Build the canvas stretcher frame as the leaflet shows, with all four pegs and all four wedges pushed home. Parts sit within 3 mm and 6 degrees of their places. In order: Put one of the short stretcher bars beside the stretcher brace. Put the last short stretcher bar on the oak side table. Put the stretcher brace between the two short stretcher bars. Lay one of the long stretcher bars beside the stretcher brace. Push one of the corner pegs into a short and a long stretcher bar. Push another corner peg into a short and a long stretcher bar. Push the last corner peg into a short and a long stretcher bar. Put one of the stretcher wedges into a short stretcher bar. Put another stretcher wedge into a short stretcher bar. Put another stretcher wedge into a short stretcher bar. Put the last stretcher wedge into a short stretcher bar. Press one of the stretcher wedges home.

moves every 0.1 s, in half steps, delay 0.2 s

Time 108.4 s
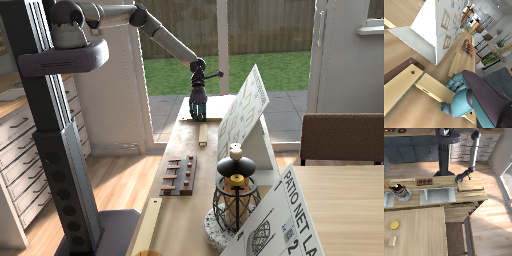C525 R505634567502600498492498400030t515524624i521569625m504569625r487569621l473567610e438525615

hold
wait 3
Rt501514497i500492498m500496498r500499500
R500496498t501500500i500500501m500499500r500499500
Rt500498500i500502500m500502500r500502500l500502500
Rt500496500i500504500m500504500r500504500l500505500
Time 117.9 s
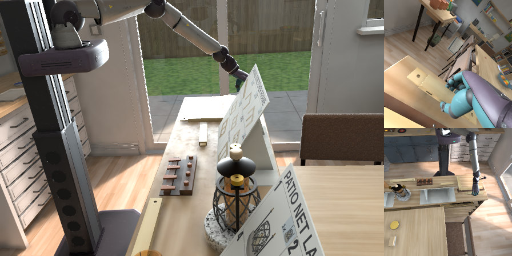C525 R557622600500600500600500491031t515524624i521569625m504569625r487569622l472567609e461513590

R449474531500454500500
R444478534500454500500
R440484538500454500500
R438488539502452500500
R436490539502452500500
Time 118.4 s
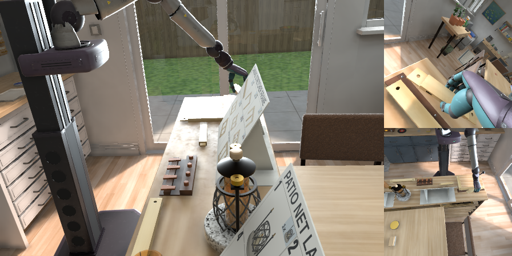C525 R548616605500600499598500520031t515524624i521569625m504569625r487569622l472567609e463499582

R436490539502452500500
R436490539502454500500
R435492541502454500500
R436492539502454500500
R436494539500452500500
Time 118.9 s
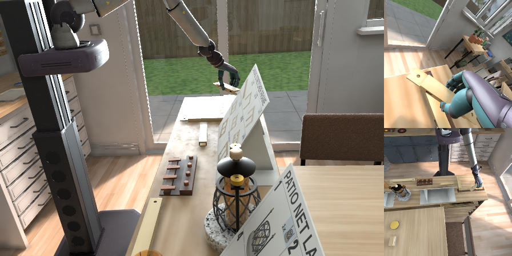C525 R535614613501600499586500551031t515524624i521569625m504569625r487569622l472567609e467492569

R436496537500452500500
R436500539500452502500
R436500537502454502500
R436502537502454502500
R436506535502454500500
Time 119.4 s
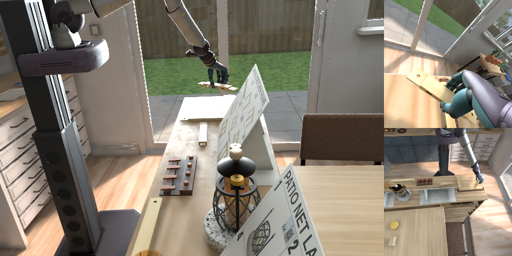C525 R522613622501600499564500577031t515524624i521569625m504569625r487569622l472567609e470493557

R438510535502454500500
R443516532502454500500
R447522529502454500500
R454530524502454500500
R459536520500458500500t501527491i499486496r501495499
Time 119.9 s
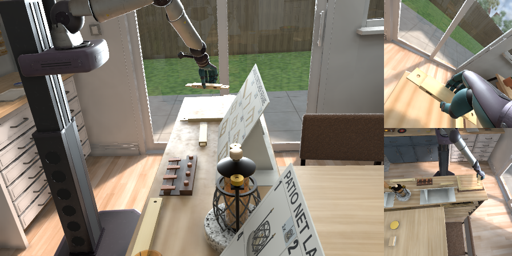C525 R510615630501600500535500594031t515524624i521569625m504569625r487569622l472567609e473503546

R467550515500466500500
R472560512500476500500
R481562507
R488554502502494500500
R494534501
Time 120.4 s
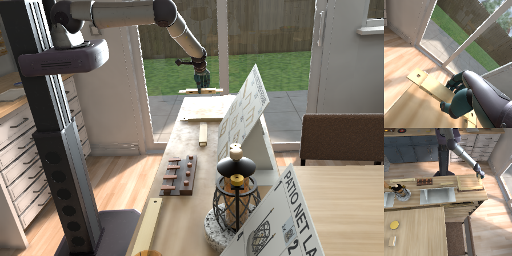C525 R502624635500600500507500600031t515524624i521570625m504569625r488569622l472567609e474520542

hold
R498504498
hold
hold
hold
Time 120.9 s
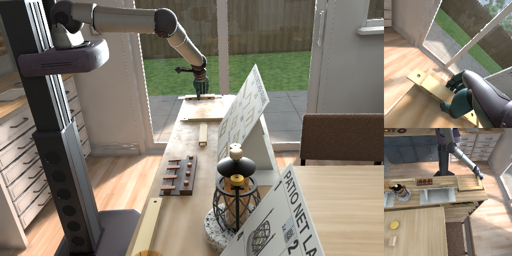C525 R501632635500600501505499600030t515524624i521570625m504569625r488569622l472567609e473528542

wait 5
R500498500
R502502500498504498500
R506504501
R508506499
R510504497
R508502497
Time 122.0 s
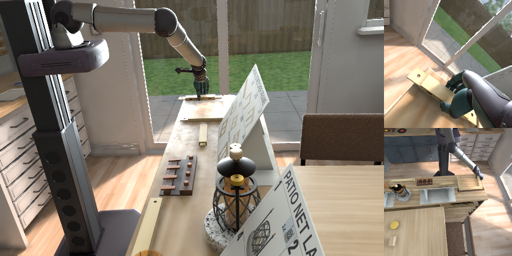C525 R502632636501600500506500600030t515524624i521570625m504569625r488569622l472567609e473527543

R508500497
R507500497
R507498497
R505498495
R505498493
